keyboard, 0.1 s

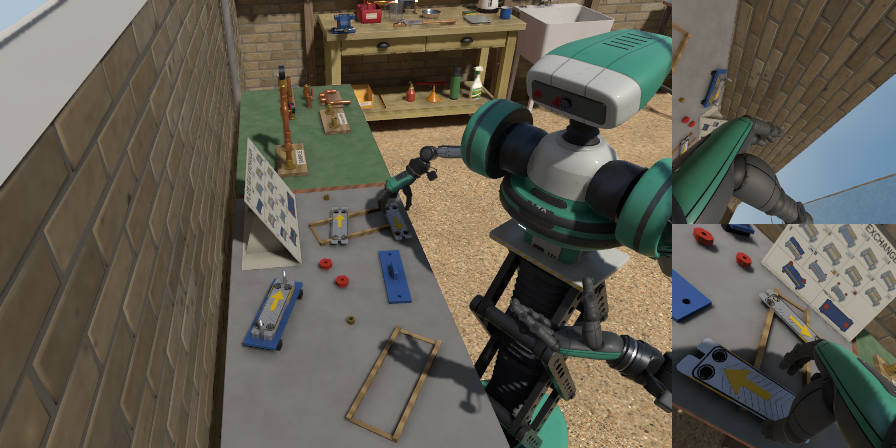R 185 973 1447, -2 100 -1, -99 -2 -15, 66, tips 15 6 124, 23 87 125, 7 87 126, -10 40 66, -22 39 59. L 337 579 596, -45 -77 46, 84 -54 -8, 96, tips 15 12 123, 21 -106 124, 4 -106 125, -13 -107 122, -28 -104 102. Base. Camera 1028, -1 58 81, 100 2 0

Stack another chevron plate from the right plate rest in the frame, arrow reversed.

R> f2 x1
